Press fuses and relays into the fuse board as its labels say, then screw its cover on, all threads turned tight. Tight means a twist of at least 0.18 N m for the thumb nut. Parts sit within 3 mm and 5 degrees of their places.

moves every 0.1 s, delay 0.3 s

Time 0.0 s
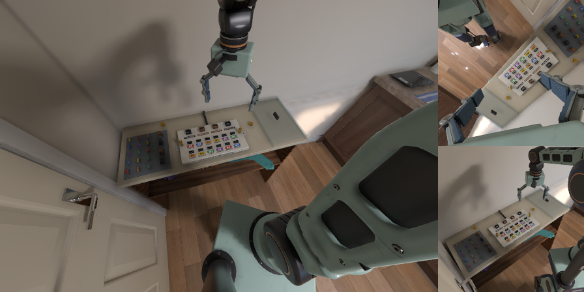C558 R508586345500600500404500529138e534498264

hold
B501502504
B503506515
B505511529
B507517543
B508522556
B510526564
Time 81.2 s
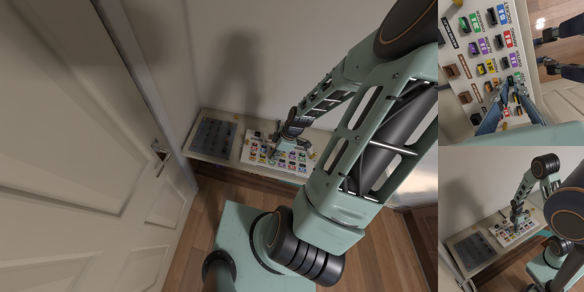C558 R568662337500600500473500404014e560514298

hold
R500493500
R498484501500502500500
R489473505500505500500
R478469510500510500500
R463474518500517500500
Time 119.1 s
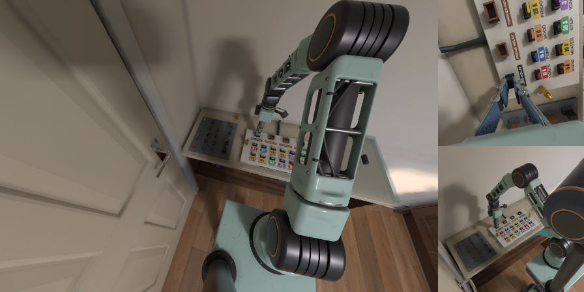C558 R555659376500600500473500404019e550527316

hold
hold
hold
R500494500
R500487500
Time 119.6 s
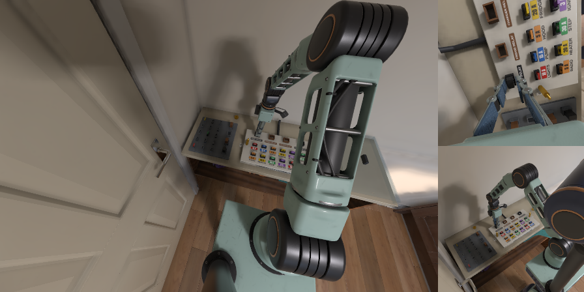C558 R555659376500600500473500404026e550527316

R500482500
R499482501500502500500
R494488504500508500500
R486496507500516500500
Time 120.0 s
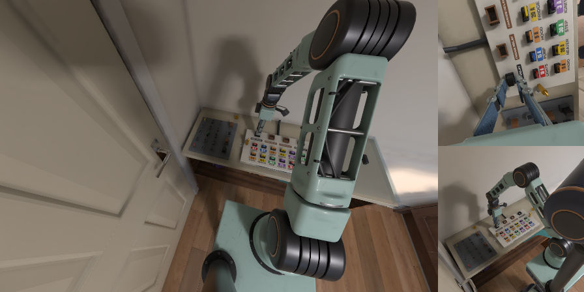C558 R555654376500600500473500404026e550524314

R476499511500528500500
R470500514500537500500
R466500517500542500500
R465501517500543500500
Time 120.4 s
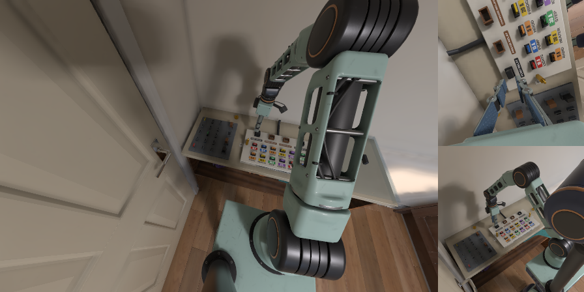C558 R549651379500600500451500413026e545524314

R463501517500544500500
R464501517500544500500
R465500517500544500500
R468501516500541500500
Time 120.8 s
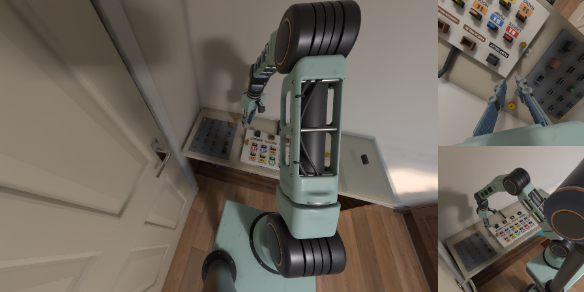C558 R534651386500600500409500459026e532528317

R475505512500532500500
R482509508500522500500
R491510504501511500500
R497509502501505500500
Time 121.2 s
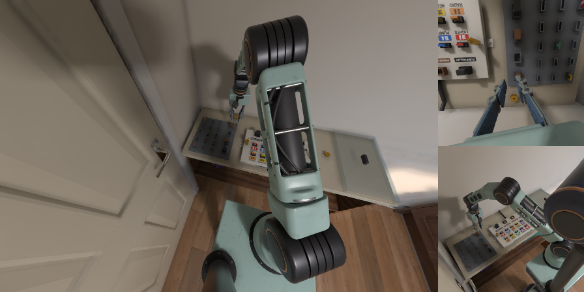C558 R521652393500600500401500517026e520534320

R500506500
Re497502500
hold
hold
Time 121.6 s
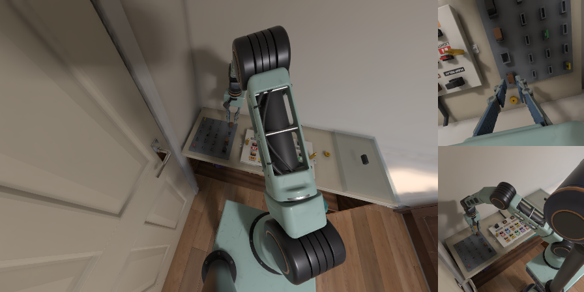C558 R518655394500600500404500527026e518537322

hold
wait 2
R500507500
R500513500500499500500
R500515500
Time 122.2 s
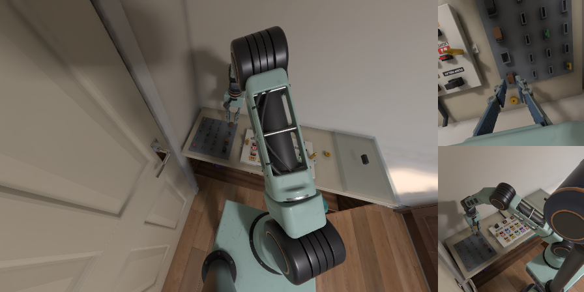C558 R518655394500600500404500527026e517537321

R500512501
R500508500
R500504500
hold
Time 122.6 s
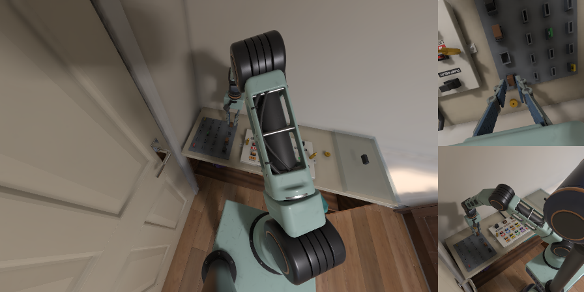C558 R518660394500600500404500526026e517540323

hold
R500499500500500500474
hold
R500500500
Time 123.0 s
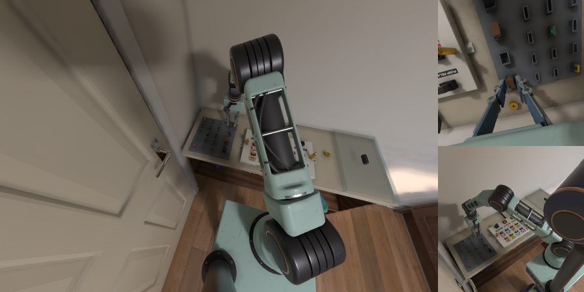C558 R518662394500600500404500526026e517541324

hold
hold
hold
hold
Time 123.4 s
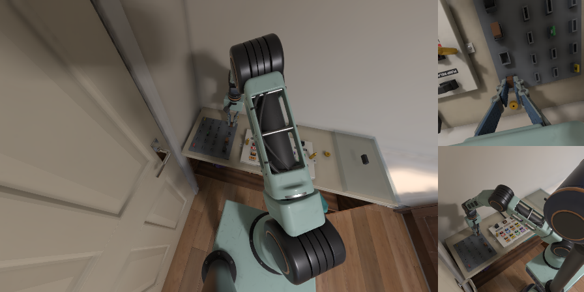C558 R518662394500600500404500526014e517541324

hold
R500493500
R501485500
R506474498500496500500
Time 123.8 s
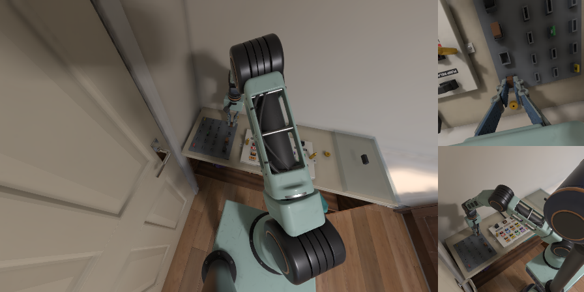C558 R518662394500600500404500526014e517541324

R512468495500490500500
R522472491499482500500
R533481487499474500500
R542492484500467500500
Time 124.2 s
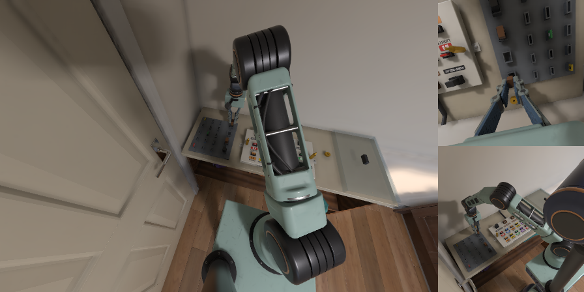C558 R521652393500600501402500520014e520534320

R547497481500462500500
R549500479499461500500
R549500480499461500500
R549500480500460500500
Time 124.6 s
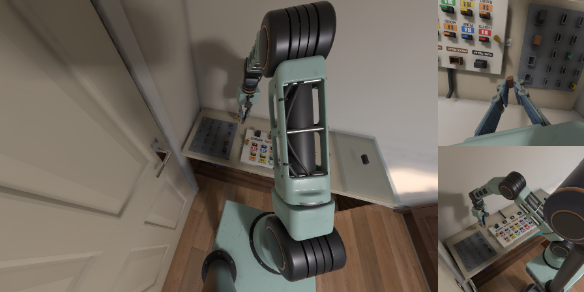C558 R538647386500600501404500473014e532526316

R548499480500461500500
R545500482500463500500e529494490
R542502483499466500500
R532508487499473499500
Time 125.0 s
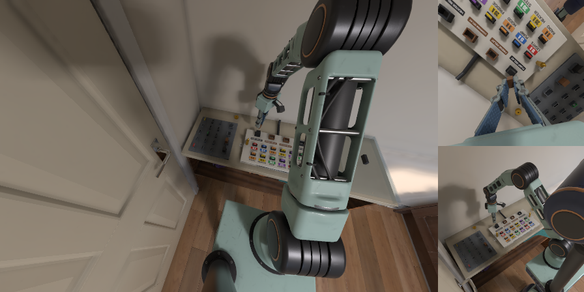C558 R559647377500600500435500424014e548521311

R521513491500482499500
R511515495500490500500
R504512498
R501507500
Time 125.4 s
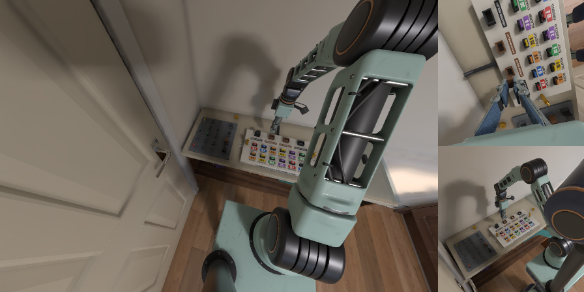C558 R573650372500600500470500405014e557522309

hold
hold
R500500500
hold
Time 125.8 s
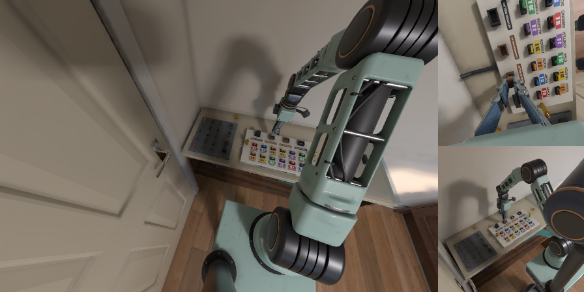C558 R574653371500600499473499404014e559523310

hold
R499502500
R499505500501500500500
R500508500
R500509500
R500508500
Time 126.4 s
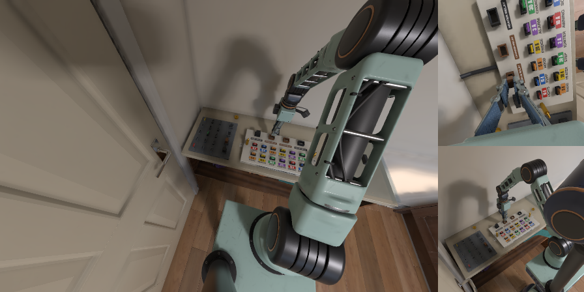C558 R574654371500600500473500404014e559524311

R500509500
R500515500
R500519500
R500519500
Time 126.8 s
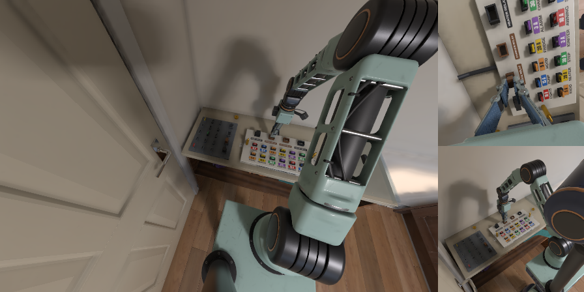C558 R574657371500600501473500404014e560525312

R500521500
R500519500
R500516500
R500509500
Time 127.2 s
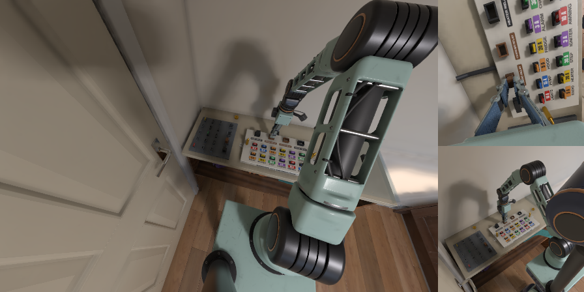C558 R574659372500600501473501404014e560526314

R500502500
R500499500
R500498500
hold
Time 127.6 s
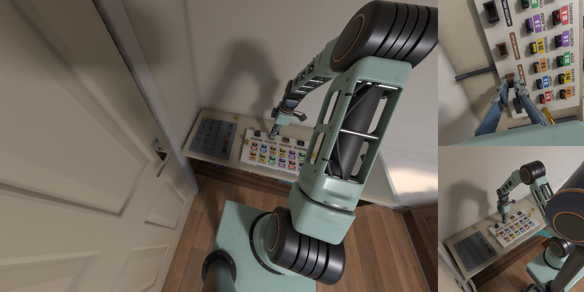C558 R574659371500600501473501404014e560526313

hold
hold
R500499500499500500512
R500500500
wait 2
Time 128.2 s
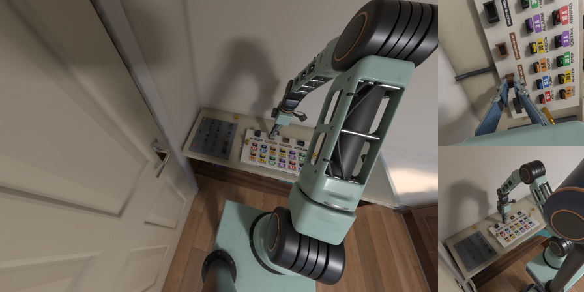C558 R574659371500600500473500404014e560526312

hold
hold
hold
R500493500
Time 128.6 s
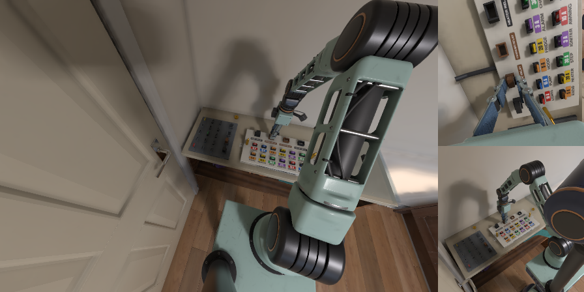C558 R574659371500600500473500404026e560526313

R500484500
R498476499500501500500
R495474499500504500500
R484480499500511500500
R471490498500520500500
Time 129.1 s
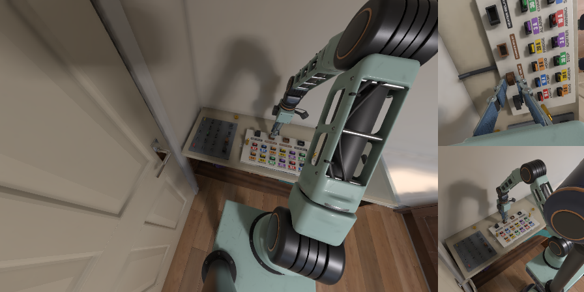C558 R573653371500600500473500404026e559523310

R457496496500530500500
R446499495500537500500
R442500494499541500500
R441500495499542500500
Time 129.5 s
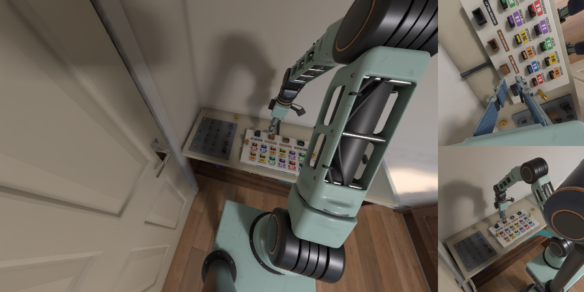C558 R562647370500600500446500416026e550518307

R440500495500543500500e456498495
R441501494500542500500
R442502494500541500500
R446504495500538500500
